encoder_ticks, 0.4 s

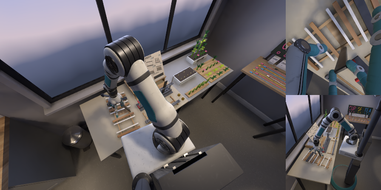R joints -22 38 115 1 27 111, 492 181 209, 0 1 -100, 2 -100 -1, 55, tips 0 -33 146, 102 -33 138, 22 28 146, -23 29 146, -105 -34 136. Torso joints 861. Base. Camera 7 159 1015, 50 -23 -83, -41 -91 0
1793,2478,3359,2057,2352,3306,55,0,-33,146,102,-33,138,22,28,146,-23,29,146,-105,-34,136,861,0,0,2048

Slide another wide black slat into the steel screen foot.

1851,2401,3399,2049,2392,3255,52,0,-33,146,102,-33,138,20,28,146,-20,28,146,-106,-34,135,861,0,0,2048
